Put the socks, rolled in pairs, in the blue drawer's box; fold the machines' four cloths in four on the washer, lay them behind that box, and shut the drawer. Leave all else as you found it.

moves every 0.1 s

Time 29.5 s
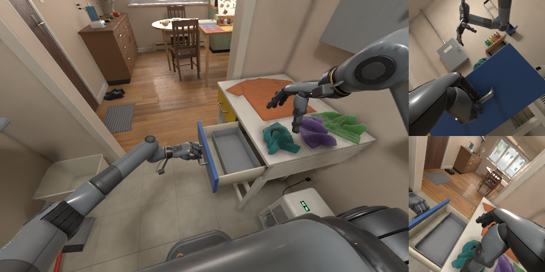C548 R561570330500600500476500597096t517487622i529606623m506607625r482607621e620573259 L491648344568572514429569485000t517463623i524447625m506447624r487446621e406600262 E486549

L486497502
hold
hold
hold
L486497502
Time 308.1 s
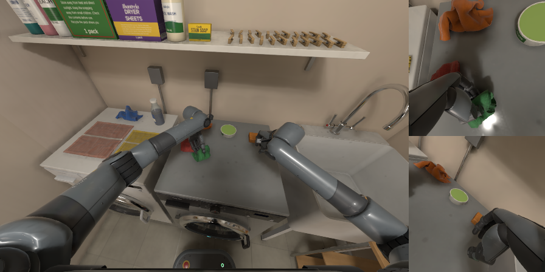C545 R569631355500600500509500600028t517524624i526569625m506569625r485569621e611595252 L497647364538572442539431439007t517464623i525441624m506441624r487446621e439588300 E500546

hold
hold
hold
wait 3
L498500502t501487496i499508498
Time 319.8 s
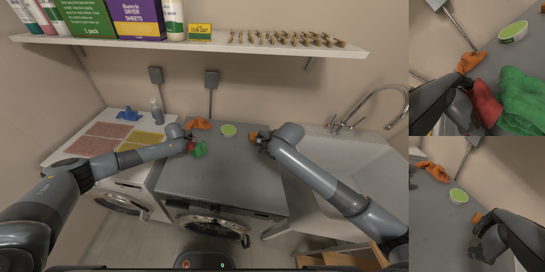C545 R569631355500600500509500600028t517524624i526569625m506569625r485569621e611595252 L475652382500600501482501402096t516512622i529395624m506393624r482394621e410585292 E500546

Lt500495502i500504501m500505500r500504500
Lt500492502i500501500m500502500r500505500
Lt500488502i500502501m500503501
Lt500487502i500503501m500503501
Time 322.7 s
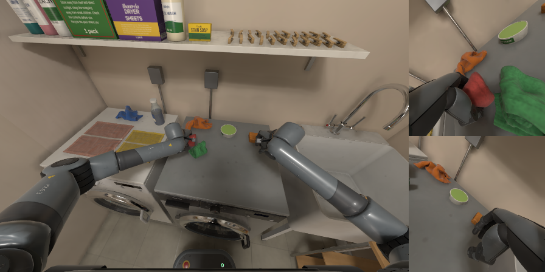C545 R569631355500600500509500600028t517524624i526569625m506569625r485569621e611595252 L475652382500600500482500402018t518463621i526429624m506427624r485428621e410585292 E500546

Lt500495499i500506499m500504500r500504500
Lt500495499i500506499m500504500r500503500
Lt500494499i500506499r500503500
Li500506499m500503500
Lt501494498i499506499m500503499r500502500
Lt501493498i499507499m500503499r500502500
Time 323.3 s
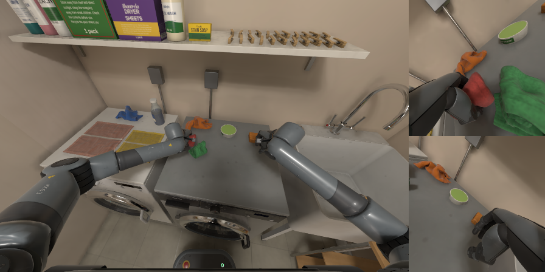C545 R569631355500600500509500600028t517524624i526569625m506569625r485569621e611595252 L475652382500600500482500402014t517462621i525432624m506431624r486433621e410585292 E500546

Lm500503499
hold
Lt501493498m500503500r500502500
Li499507499
hold
Lt501492497m500503499
Li499508498m500504499r500501499
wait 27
L499496499
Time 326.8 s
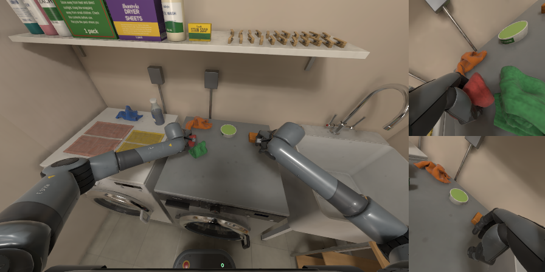C545 R569631355500600500509500600028t517524624i526569625m506569625r485569621e611595252 L475652382500600500482500402012t517461621i525433624m506433624r486436621e410585292 E500546

L499492499e496493502
R497500500500499500500 L500488501
R494499501500498500500t500498500i500503500m500502500r500503500 L500487501
R489499501500497500500t500492500i501508500m500508500r499508500 L500486500
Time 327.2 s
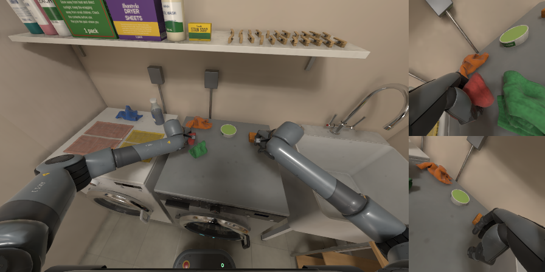C545 R567631355500600500507500600030t517523624i526570625m506570625r485571621e611595253 L474647382500600500482500402012t517462621i525434624m506433624r486436621e408582293 E500546

R484499502500496500500t500487500i501514500m500513500r499512500 L499486499
R479499503500495500500t500488500m500512500r499512500 L497483499
R476499503500494500500 L495480499
R475499503500493500500 L494479498
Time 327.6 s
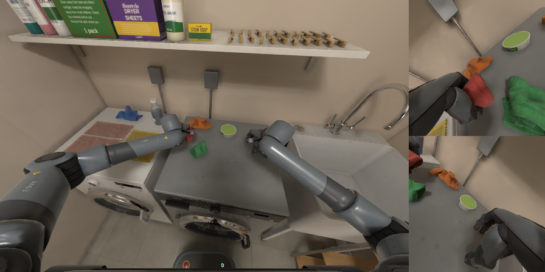C545 R558630356500600500498500600055t517511624i527583625m506583625r484583621e608596257 L473639381500600500482500402012t517462621i525434624m506433624r486436621e405579293 E500546

R475498503501493500500r500501500 L494478497
R475498503501494500500 L492478496
R475499503500494500500 L489480493
R474499503500493500500 L484483490501499500500e482488490
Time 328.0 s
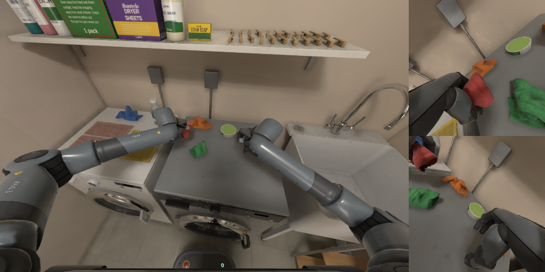C545 R546630358501600500488500599057t517510624i527583625m506584625r484584621e604598262 L469630379500600501482501402012t517462621i525434624m506433624r486436621e400575291 E500546

R473500503500493500500t500497500i500503500m500502500r500502500 L479486487502498500500e479488486
R470500504500493500500t500492500i501508500m500508500r499508500 L476488484502497500500
R468500505500493500500t500487500i501513500m500513500r499513500 L474488482502497499500
R467501506500493501500t500485500i501512500m500515500r499512500 L473489482502497499500
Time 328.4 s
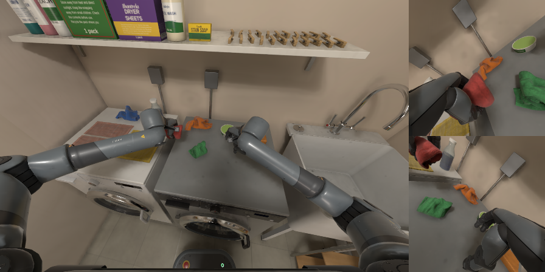C545 R533630360501600500478500597076t517501624i528593625m506593625r483594621e599599269 L458625372501600505486505401012t517462621i525434624m506433624r486436621e390570283 E500546

R465501506500492501500i501510500r499510500e484500518 L473489482502497500500
R465501506500492500500e483499519 L474490482502497500500
R465501506500493500500e481500518 L474490482502497500500
R465502506500493500500e480500517 L473489482502498500500
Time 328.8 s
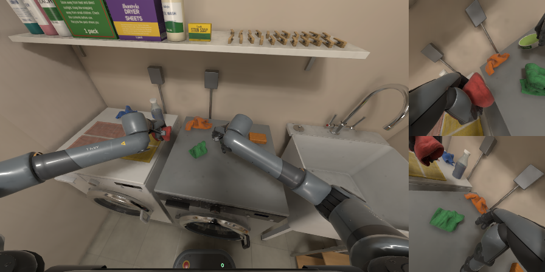C545 R517631363500600499466501594092t517492624i529601625m506601625r483601621e591599278 L446620364500600508491508401011t517462621i525434624m506433624r486436621e381565272 E500546

R465501506501493500500 L473489482502497500500
R465501506501493501500 L473490482502497500500
R466501506500492501500 L473489482502497500500
R468502506500492500500 L473489482502497500500
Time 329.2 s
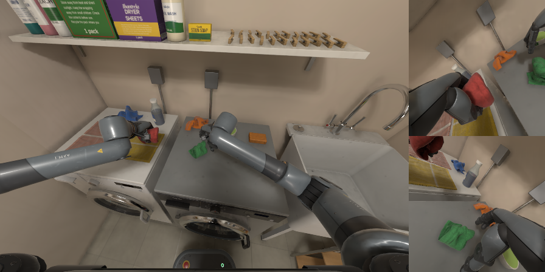C545 R502632366500600500456500590092t517492624i529601625m506601625r483601621e581599285 L434615356500599512495512401011t517461621i525434624m506433624r486436621e375555260 E500546

R470503505501494500500t500498500i500502500m500502500r500502500 L473489482502497499500
R474506504500495500500 L474489482502497499500
R479508504500495500500 L476490483502497500500
R484510503501496501500 L485494490
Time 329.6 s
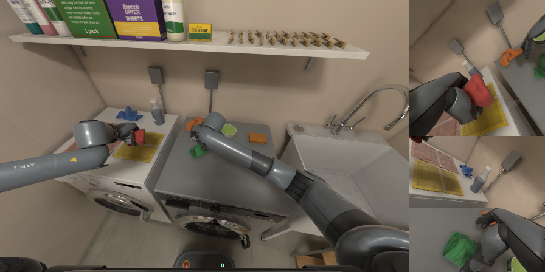C545 R492635368501600500449501586095t517491623i529603625m506602625r482603621e573598290 L423611349500599515499515401011t516461621i525434624m506433624r486436621e373542248 E500546

R487510502501497501500 L495498497
R493507502
hold
hold
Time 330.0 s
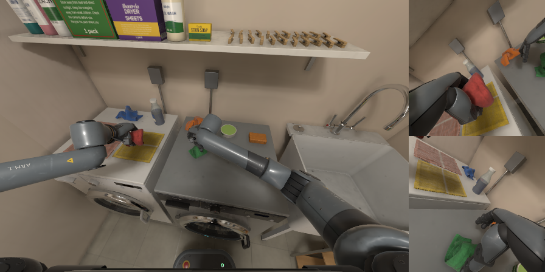C545 R489637368500600500447500585095t517491623i529603625m506603625r482603621e570598290 L423611349500599515499515401011t516461621i525434624m506433624r486436621e373540246 E500546

hold
hold
hold
R500500500
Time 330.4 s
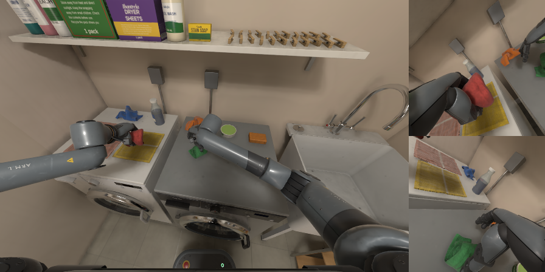C545 R489637368500600500447500585095t517491623i529603625m506603625r482603621e570598290 L423611349500599515499515401011t516461621i525434624m506433624r486436621e373540246 E500546

R501505500
R501513499
R502519499
R502521500
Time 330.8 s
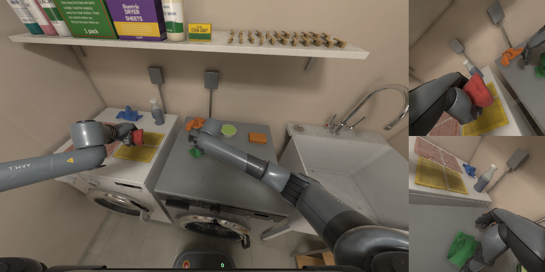C545 R489642368500600500447500585095t517491623i529603625m506603625r482603621e570600289 L423611349500599515499515401011t516461621i525434624m506433624r486436621e373540246 E500546

R502522500
R502521499
R502518499
R501512500
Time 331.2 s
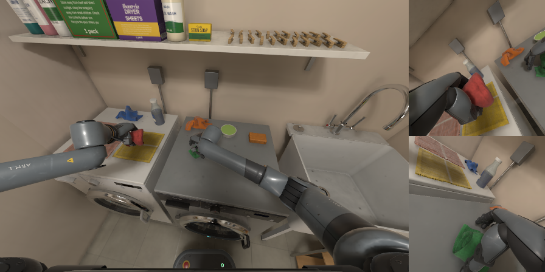C545 R490652368500600500447500585095t517491623i529603625m506603625r482603621e570602286 L423611349500599515499515401011t516461621i525434624m506433624r486436621e373540246 E500546

R500508500
R500508500
R500506500
hold
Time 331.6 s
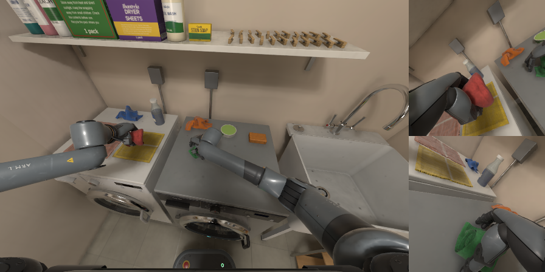C545 R490654368500600501447500585095t517491623i529603625m506603625r482603621e569603286 L423611349500599515499515401011t516461621i525434624m506433624r486436621e373540246 E500546

hold
Rt500503501i500497500m500498500r500497500
Rt500506502i500497501m500499500
Rt500510502i500496501m500498500r500495500
Rt500514503i500494502m500496501r500496500
Rt500515502i500492501m500495500
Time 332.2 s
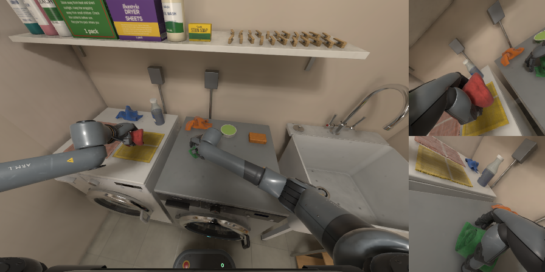C545 R490654368500600501447500585086t517497625i528599626m506602625r483599621e569603286 L423611349500599515499515401011t516461621i525434624m506433624r486436621e373540246 E500546

Rt500513501i500494501r500498500
Rm500498500
Rt501507500i500498500m500498500r500498500
Rt501506500
Ri500498500m500498500r500498500
Rt501506499i500498499m500498500r500498500
hold
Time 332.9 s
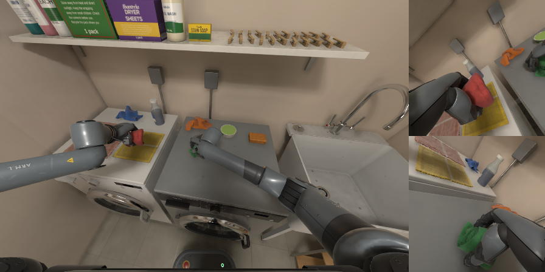C545 R490654368501600500447500585065t517510625i527589626m506595625r483594621e569603286 L423611349500599515499515401011t516461621i525434624m506433624r486436621e373540247 E500546

Rt500506499m500498500r500498500
Rt500507499i500497500m500496500r500496500
Rt500508499i500495500m500495500r500495500
R500502500t501509499i500494500m500494500r501494500
Rt501509499i500493499m500493500r501493500
